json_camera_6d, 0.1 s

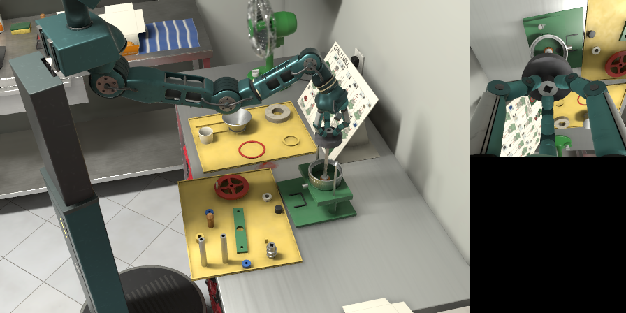R 291 -82 1726, 5 75 66, -90 -25 35, 22, tips 0 -19 152, 17 10 152, -17 10 153. Base. Camera 1356, -4 -76 -64
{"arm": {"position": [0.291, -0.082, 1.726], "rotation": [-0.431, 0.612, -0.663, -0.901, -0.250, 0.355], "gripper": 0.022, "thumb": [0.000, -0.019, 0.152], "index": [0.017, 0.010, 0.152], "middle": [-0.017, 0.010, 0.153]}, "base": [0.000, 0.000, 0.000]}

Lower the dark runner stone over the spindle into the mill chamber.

{"arm": {"position": [0.290, -0.075, 1.730], "rotation": [-0.432, 0.612, -0.662, -0.900, -0.250, 0.356], "gripper": 0.007, "thumb": [0.000, -0.003, 0.144], "index": [-0.002, -0.001, 0.140], "middle": [0.003, -0.004, 0.140]}, "base": [0.000, 0.000, 0.000]}
